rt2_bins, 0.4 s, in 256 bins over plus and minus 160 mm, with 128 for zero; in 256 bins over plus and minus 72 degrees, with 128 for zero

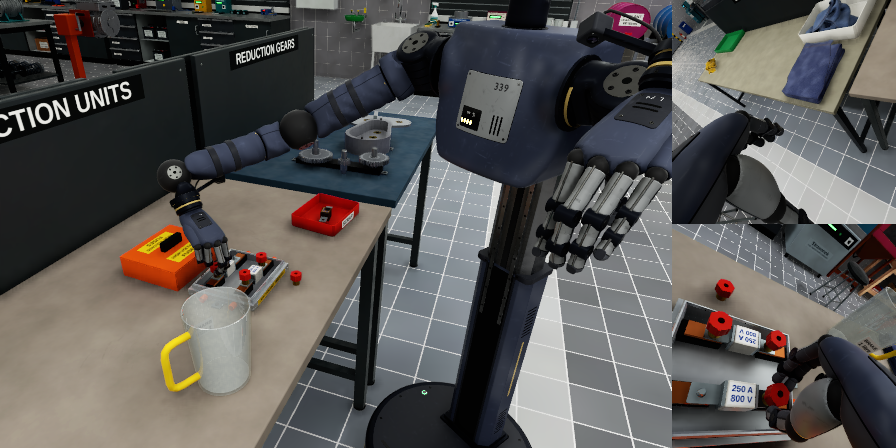R 569 -328 61, 0 0 -100, -20 98 -1, 23, tips 15 26 124, 24 65 126, 6 64 125, -10 40 66, -21 39 60. L 440 372 445, 0 0 -100, -100 0 0, 96, tips 15 12 123, 21 -106 124, 4 -106 125, -13 -107 122, -28 -104 102. Base. Camera 864 549 659, -51 -71 -48, -82 58 2

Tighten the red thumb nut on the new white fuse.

0 128 128 128 128 128 54 241 130 145 122 126 118 125 128 121 124 128 128 126 128 128 127 128 128 128 128 128 128 0 128 128 128 128 128 128 128 128 128 128 128 128 128 128 128 128 128 128
